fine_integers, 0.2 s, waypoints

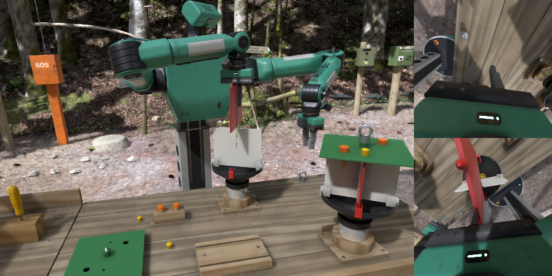R 416 48 1183, 0 0 -100, -59 -81 0, 4. L 440 348 987, 0 0 -100, 100 -5 0, 32. Base. Camera 1353 -361 1368, -91 28 -29, 30 95 -4
41552,4760,118281,-29867,9732,0,352,43964,34838,98667,22675,21675,-9,3166,0,0,0

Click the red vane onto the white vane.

41552,4760,114281,-29865,9733,-15,24,43889,34905,98668,22723,21628,30,3166,18,-10,9
